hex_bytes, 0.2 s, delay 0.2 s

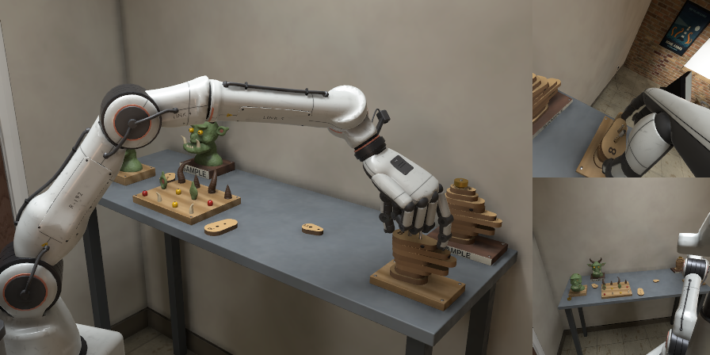R 299 529 1097, 13 98 15, 75 0 -66, 66, tips 22 7 176, 21 125 178, 9 63 91, -14 60 81, -31 59 74. Base. Camera 1513, 0 35 94, 100 1 0

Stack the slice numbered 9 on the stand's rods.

6E47F073E8138228047418008008008008178008007F386C8017D582D80B7E382C800800800
